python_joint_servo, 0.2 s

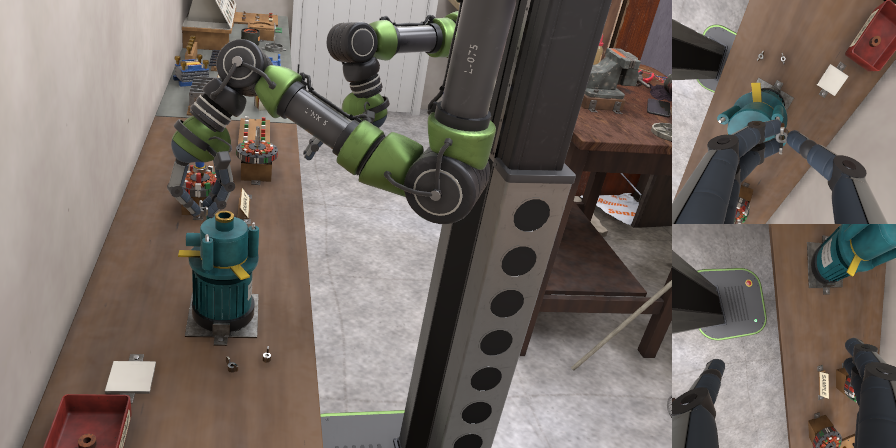R joints -23 -50 141 16 -110 25, 152 -162 1040, 28 11 -95, 96 -4 28, 126, tips 0 -75 146, 12 74 147, -12 74 147. L joints -33 -6 117 -32 -86 -131, 423 68 1065, 0 0 -100, 93 36 0, 4, tips 0 11 145, 12 -10 147, -12 -9 146. Torso joints 835. Base. Camera 388 1026 1607, -17 -85 -51, -99 14 9
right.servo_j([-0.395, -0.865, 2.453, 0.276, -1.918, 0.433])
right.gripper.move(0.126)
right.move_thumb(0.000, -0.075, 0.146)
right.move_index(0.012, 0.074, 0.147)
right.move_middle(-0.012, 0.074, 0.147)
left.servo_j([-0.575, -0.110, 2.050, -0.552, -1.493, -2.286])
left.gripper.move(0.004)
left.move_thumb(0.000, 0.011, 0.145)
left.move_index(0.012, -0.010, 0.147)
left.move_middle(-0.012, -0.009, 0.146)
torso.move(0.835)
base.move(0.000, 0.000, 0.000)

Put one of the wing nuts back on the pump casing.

right.servo_j([-0.394, -0.865, 2.453, 0.276, -1.917, 0.431])
left.servo_j([-0.729, -0.014, 1.948, -0.628, -1.610, -2.108])
left.gripper.move(0.000)
left.move_thumb(0.000, 0.002, 0.141)
left.move_index(0.012, -0.002, 0.143)
left.move_middle(-0.012, -0.001, 0.143)
